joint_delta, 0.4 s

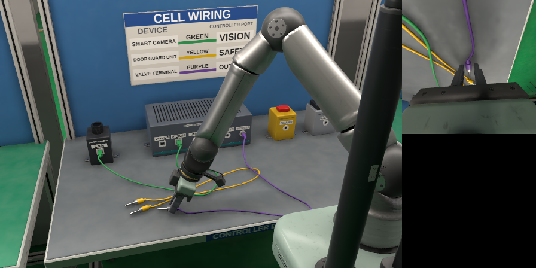R joints -28 45 25 119 64 -4 -98, 354 419 822, 10 41 -91, -97 24 0, 23. Torso joints 539. Base. Camera -516 529 1558, 85 -19 -49, -23 -97 -1

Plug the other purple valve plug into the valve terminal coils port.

R520515525497523482465500 B500500500
